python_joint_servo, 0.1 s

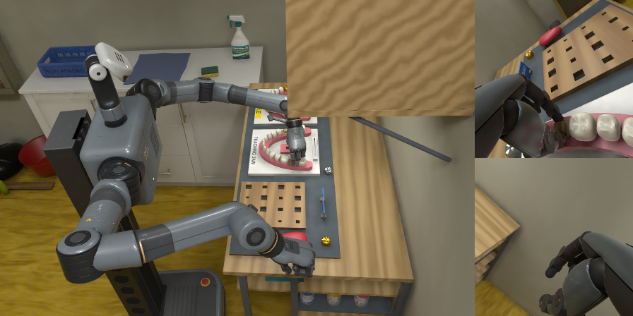R joints 85 114 -85 120 88 -50 30, 539 -429 330, 0 -1 -100, 100 -1 0, 13, tips 17 26 123, 25 66 125, 6 44 75, -13 40 67. L joints 41 51 -40 78 99 -70 -66, 603 232 64, 1 -2 -100, -12 99 -3, 3, tips 16 -33 123, 25 -60 125, 6 -45 64, -14 -43 57. Torso joints 769. Camera 473 -1008 1270, -6 73 -69, 100 -1 -9
right.servo_j([1.480, 1.988, -1.479, 2.099, 1.540, -0.872, 0.531])
right.gripper.move(0.013)
right.move_thumb(0.017, 0.026, 0.123)
right.move_index(0.025, 0.066, 0.125)
right.move_middle(0.006, 0.044, 0.075)
right.move_ring(-0.013, 0.040, 0.067)
left.servo_j([0.713, 0.894, -0.698, 1.359, 1.721, -1.213, -1.154])
left.gripper.move(0.003)
left.move_thumb(0.016, -0.033, 0.123)
left.move_index(0.025, -0.060, 0.125)
left.move_middle(0.006, -0.045, 0.064)
left.move_ring(-0.014, -0.043, 0.057)
torso.move(0.769)

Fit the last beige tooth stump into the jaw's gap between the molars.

right.servo_j([1.480, 1.989, -1.479, 2.100, 1.540, -0.871, 0.530])
right.move_thumb(0.017, 0.025, 0.123)
right.move_index(0.025, 0.067, 0.125)
right.move_middle(0.006, 0.043, 0.074)
left.servo_j([0.713, 0.898, -0.696, 1.367, 1.720, -1.213, -1.148])
left.gripper.move(0.005)
left.move_thumb(0.016, -0.032, 0.123)
left.move_index(0.025, -0.061, 0.125)
